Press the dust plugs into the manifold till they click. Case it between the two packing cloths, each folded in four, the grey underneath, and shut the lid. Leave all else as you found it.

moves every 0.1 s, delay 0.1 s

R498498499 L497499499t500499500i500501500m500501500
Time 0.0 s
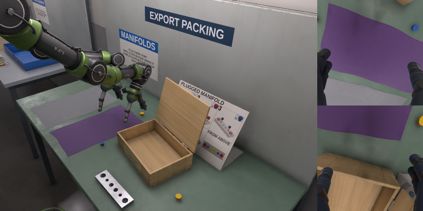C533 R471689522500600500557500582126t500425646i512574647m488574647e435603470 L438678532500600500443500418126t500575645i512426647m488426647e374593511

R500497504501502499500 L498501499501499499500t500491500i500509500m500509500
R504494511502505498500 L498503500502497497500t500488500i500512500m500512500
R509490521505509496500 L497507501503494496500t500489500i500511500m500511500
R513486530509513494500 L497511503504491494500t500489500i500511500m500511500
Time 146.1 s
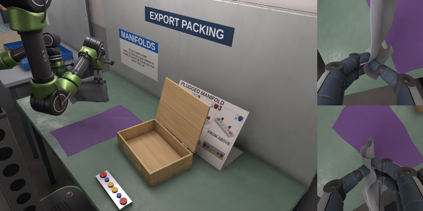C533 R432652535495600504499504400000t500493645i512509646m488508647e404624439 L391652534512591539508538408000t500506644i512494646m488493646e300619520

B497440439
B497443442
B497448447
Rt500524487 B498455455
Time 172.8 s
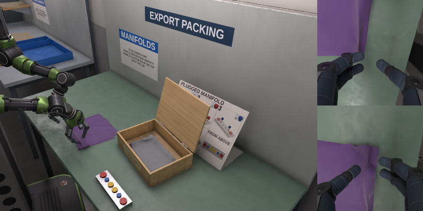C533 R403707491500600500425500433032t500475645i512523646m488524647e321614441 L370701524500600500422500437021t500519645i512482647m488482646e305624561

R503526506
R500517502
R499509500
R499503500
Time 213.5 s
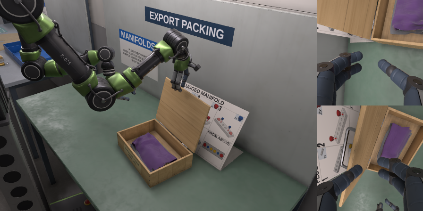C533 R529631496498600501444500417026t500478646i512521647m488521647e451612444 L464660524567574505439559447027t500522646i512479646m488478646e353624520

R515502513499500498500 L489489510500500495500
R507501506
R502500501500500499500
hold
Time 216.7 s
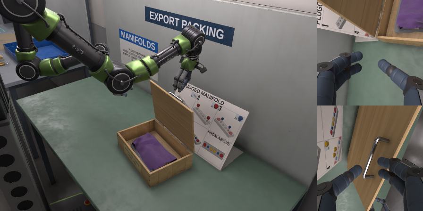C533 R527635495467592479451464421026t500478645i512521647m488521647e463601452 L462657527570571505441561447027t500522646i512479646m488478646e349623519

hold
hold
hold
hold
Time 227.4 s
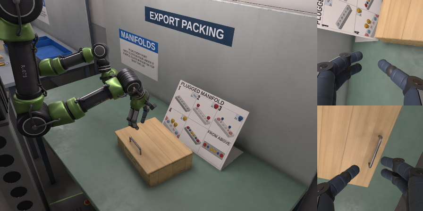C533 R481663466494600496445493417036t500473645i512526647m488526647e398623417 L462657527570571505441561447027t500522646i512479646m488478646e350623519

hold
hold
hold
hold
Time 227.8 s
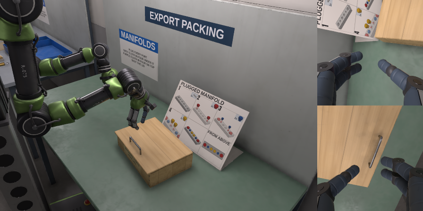C533 R481663466494600496445493417036t500473645i512526647m488526647e398623417 L462657527570571505441561447027t500522646i512479646m488478646e350623519

done
